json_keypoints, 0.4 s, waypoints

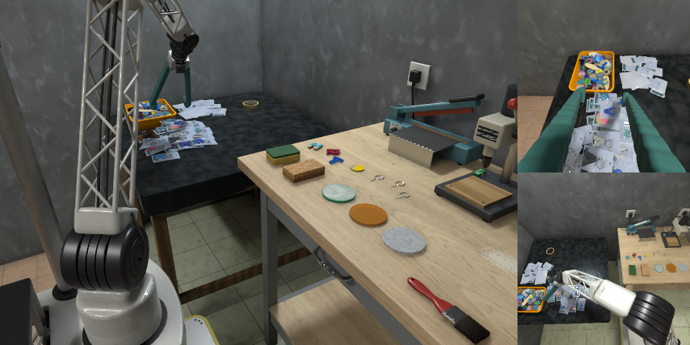R 475 936 888, -5 62 -78, 99 -7 -11, 126. Camera 70 -760 1421, 39 79 -47, 89 -46 -2
{"arm": {"points": [480.4, 861.1, 981.4, 402.3, 940.6, 895.8, 547.3, 931.0, 879.6]}}

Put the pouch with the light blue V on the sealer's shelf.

{"arm": {"points": [483.4, 877.5, 971.9, 405.2, 951.1, 881.2, 551.3, 951.4, 873.5]}}
